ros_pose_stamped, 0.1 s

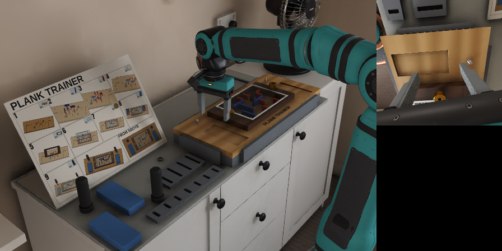R 513 96 125, 0 -1 -100, 84 54 0, 74. Camera -563 661 792, 79 -35 -50, -42 -91 -3
pose: {position: {x: 0.5132, y: 0.0961, z: 0.1252}, orientation: {x: 0.479, y: 0.878, z: -0.003, w: 0.001}}
gripper: {position: 0.0743}

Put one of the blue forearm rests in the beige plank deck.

pose: {position: {x: 0.4927, y: 0.1434, z: 0.1222}, orientation: {x: 0.392, y: 0.920, z: -0.001, w: -0.003}}
